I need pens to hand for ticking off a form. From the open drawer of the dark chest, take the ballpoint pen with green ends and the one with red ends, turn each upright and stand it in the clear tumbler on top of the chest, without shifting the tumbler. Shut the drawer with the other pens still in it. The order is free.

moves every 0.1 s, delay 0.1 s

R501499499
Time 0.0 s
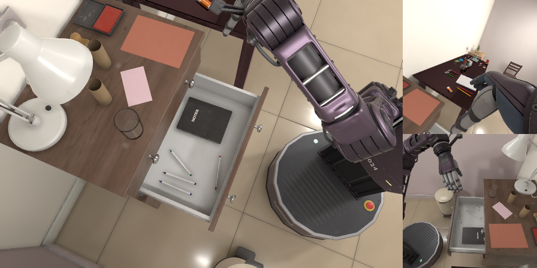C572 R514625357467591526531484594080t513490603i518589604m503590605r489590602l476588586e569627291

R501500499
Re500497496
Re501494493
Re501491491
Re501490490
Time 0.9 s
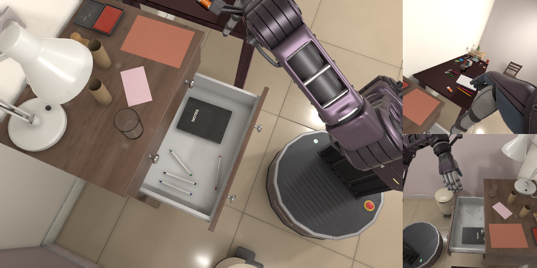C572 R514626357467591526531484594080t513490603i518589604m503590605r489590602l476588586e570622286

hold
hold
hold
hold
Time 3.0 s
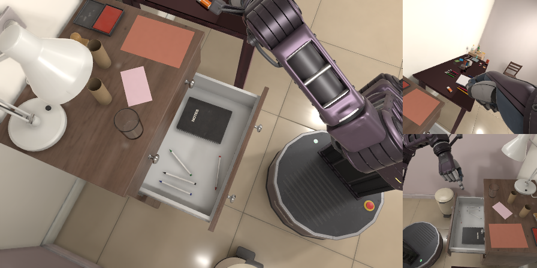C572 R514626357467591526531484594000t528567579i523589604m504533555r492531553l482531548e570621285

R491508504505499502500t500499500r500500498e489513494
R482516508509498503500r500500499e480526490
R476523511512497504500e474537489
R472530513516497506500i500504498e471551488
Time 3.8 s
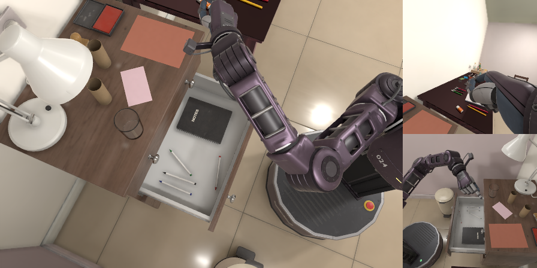C572 R497644366454572552529457585000t528566579i523589604m504534554r492531549l482531546e554650279

R484540511526494509500
R490540508526493508500e499599519
R493539505527491508500e507608531
R496538502527488506500e519601537
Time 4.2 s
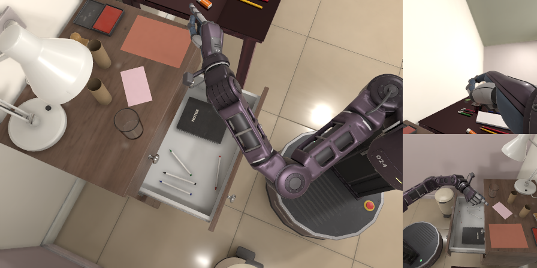C572 R490659371442544569529432567000t528566579i523589604m504534554r492531549l482531546e550684281

R500538498525485505500e531589541
R504537493524483504500e540582548
R505538490522482502500e546571552
R506539488521480500500e550558550
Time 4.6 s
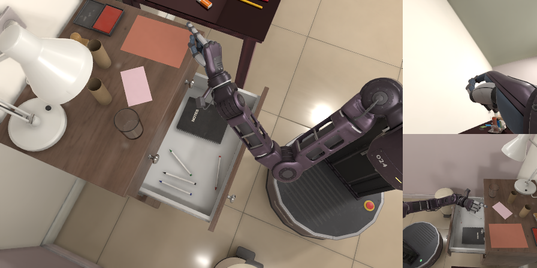C572 R489673369426515565523414546000t528566579i523589604m504534554r492531549l482531546e561722298

R508539486519479498500e553547554
R510539484516478496500e556538561
R511539484514477493500e557528567
R512539484512477491500e554517568
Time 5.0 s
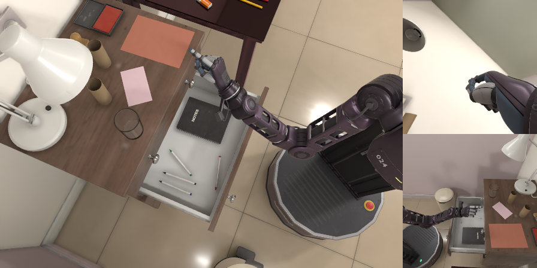C572 R492688362410505543509404528000t528566579i523589604m504534554r492531549l482531546e582742319

R512538484511478490500e550506567
R512539484510478488500e545496567
R512539485508478486500e539488561
R512539485507479484500e532483556
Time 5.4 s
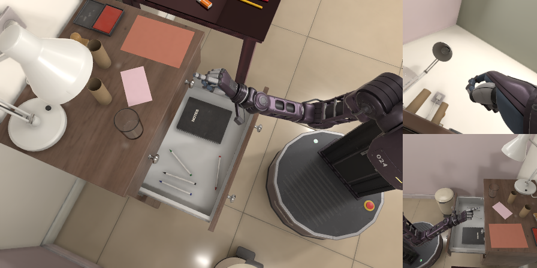C572 R496704355402515514487402513000t528566579i523589604m504534554r492531549l482531546e602746346

R510538485507480483500
R509537486507481482500
R508538487507482481500
R507538487507483479500
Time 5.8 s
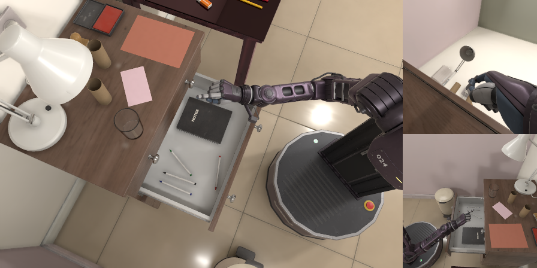C572 R500720349408537490463407497000t528566579i523589604m504534553r492531549l482531546e612737368

R506538487506484479500
R506538486507484478500
R505537486507484478500
R505537486508483478500
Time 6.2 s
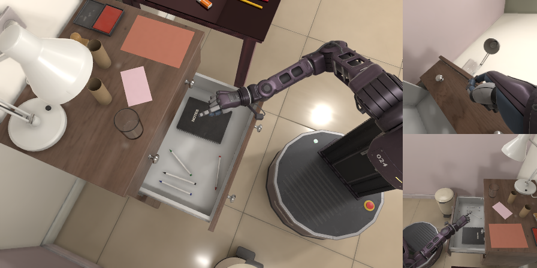C572 R503737343426563476441423478000t528566579i523589604m504534553r492531549l482531546e609719389

R506537487508483478500
R507535487508483478500
R507534487508483478500
R508533487508483479500
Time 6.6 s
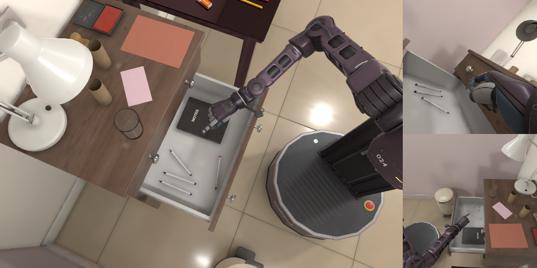C572 R507752338456584470428446455000t528566579i523589604m504534553r492531549l482531546e593701398

R510532488508482479500
R511530488507481478500
R512528490507481477500e463493483
R512527492507481477500e474508482
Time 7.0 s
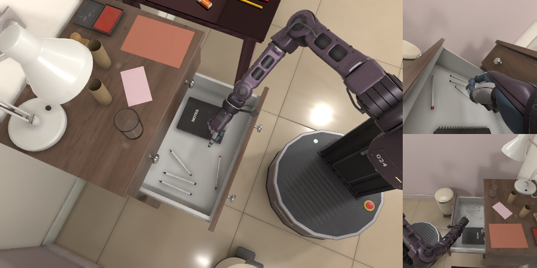C572 R512766333490595472431473433000t528566579i523589604m504534553r492531549l482531546e575691395

R514528493507481478500e482523480
R514528492506482479500e485531476
R512527492505483480500e485533472
R509524493505486484500e487530472
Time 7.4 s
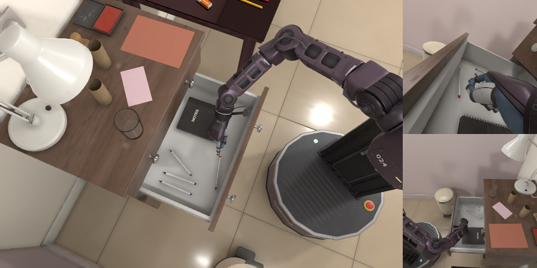C572 R518777331525595482446499416000t528566579i523589604m504534553r492531549l482531546e567698387

R507521494505488488500
R505515495505492492500
R503511496504494495500
R502506498502497497500
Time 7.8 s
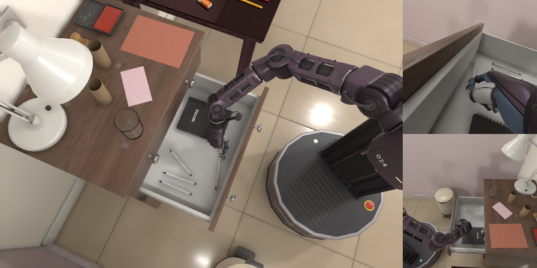C572 R521785329542590493459512409000t528566579i523589604m504534553r492531549l482531546e562708377

hold
R500500499
hold
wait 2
R501502498
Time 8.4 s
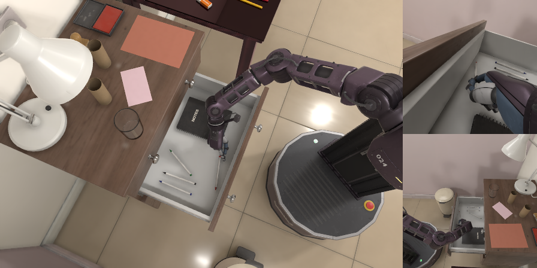C572 R521786329544590495461514409000t528566579i523589604m504534553r492531549l482531546e561710374

R500504497
R500505497
R500505497
R501505497
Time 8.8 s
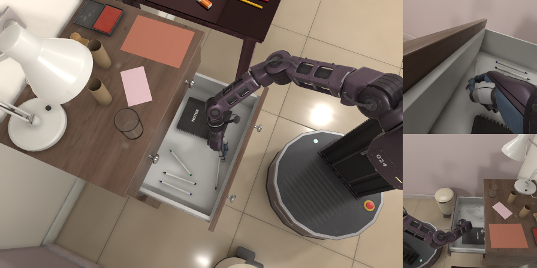C572 R521788328544590495461514409000t528566579i523589604m504534553r492531549l482531546e561711373

R500505497
R500505498501500501500
R500505499
R501504500
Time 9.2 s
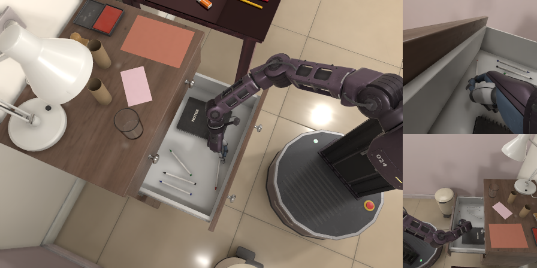C572 R521790328543590496461514409000t528566579i523589604m504534553r492531549l482531546e561713372

R500503500
R500503500
R500503499i501503498
R501504500
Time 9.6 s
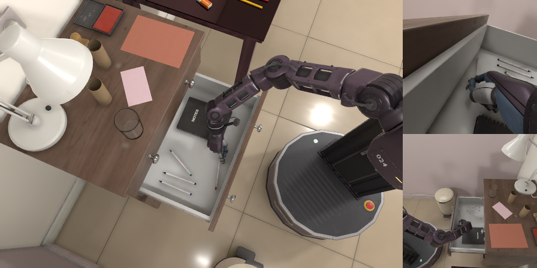C572 R521791328543590496461514409000t528566579i524589604m504534553r492531549l482531546e561714371

R501499500i500504497
Ri499504497
R501499499i499504497
Ri500504497
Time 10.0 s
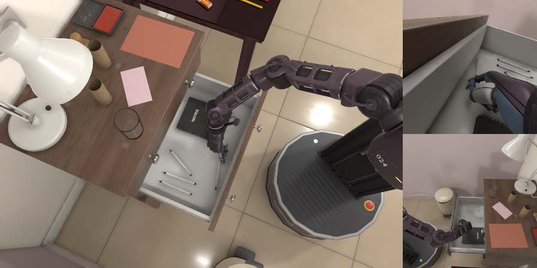C572 R521791328543590495461514409000t528566579i524590604m504534553r492531549l482531546e561714371

Ri500504497
Ri500504496
R500500500500501500500
R498500500499502499500i500504495
R495500501499505499500i500502498
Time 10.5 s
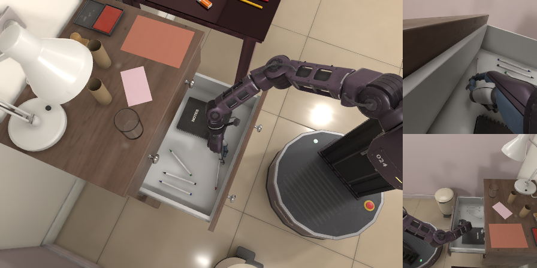C572 R521791328543590495461514409000t528566579i524592602m504534553r492531549l482531546e561714371

R492500501500508499500i500498502
R489500501500511500500i500498502
R485499501500513500500i500497502
R483499501500515500500i500500501
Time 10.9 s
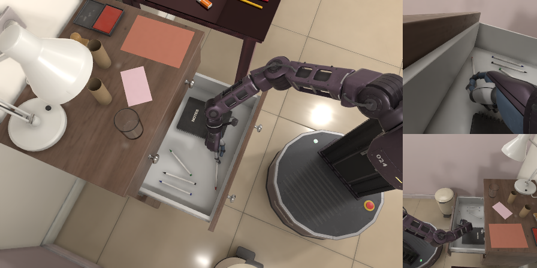C572 R518792328544589490452514413000t528566579i524593601m504534553r492531549l482531546e561714370

R482499501500516500500
R483500501500516501500
R483500501501516501500
R484500500501515500500
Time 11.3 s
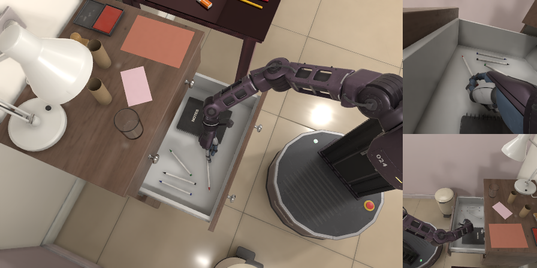C572 R511792328541589481435514425000t528566579i524593602m504534553r492531549l482531546e561715369

R485499500500512500500i500501499
R489500499500509500500
R493500499500506501500i500499500
R498497499500504500500i500499500
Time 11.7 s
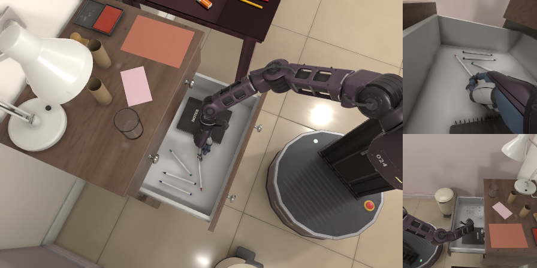C572 R505792328537589475423514438000t528566579i524593602m504534553r492531549l482531546e560715368

R500491500
R502483500
R502474499
R502474499
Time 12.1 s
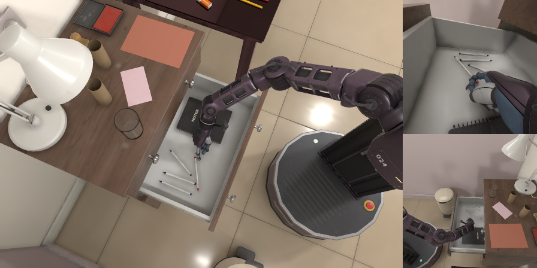C572 R504789328536589473421514441000t528566579i524592602m504534553r492531549l482531546e560713371

R501483499
hold
hold
R500500500
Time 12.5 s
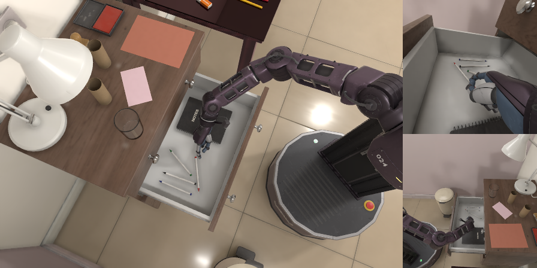C572 R504782328536589473421514441000t528566579i524592602m504534553r492531549l482531546e561708375

hold
hold
Rt499495506i498500501m500500501
Rt498477520i495499502m501500503r500501501
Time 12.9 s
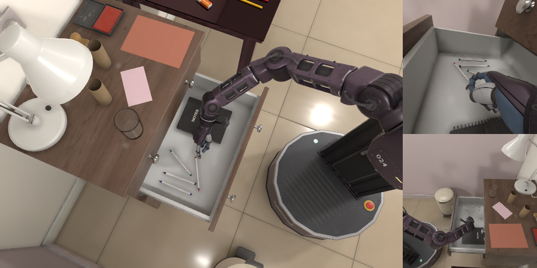C572 R504782328536589473421514440000t528566580i524592602m504534554r492531549l482531546e560708375

Rt493453526i492497502m501500505r500500501l500500501
Rt489435518i492496501m501502507r500501504l500501502
Rt488447506i493497500l501500502
Rt491466498i496499500m500502504r500501504l501501503
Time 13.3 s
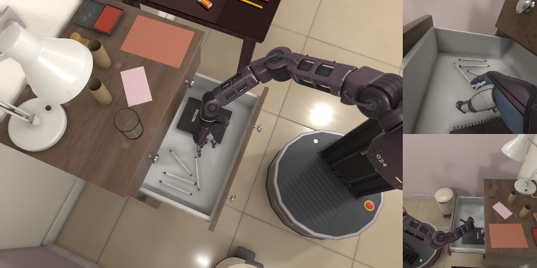C572 R504782328536589473421514440036t520513607i516589604m505535560r492532552l482532547e560708375

Rt495484497r500502503
Rl500501502
Rt499499500i500498501
R498500496501502501500t500508499i500489498
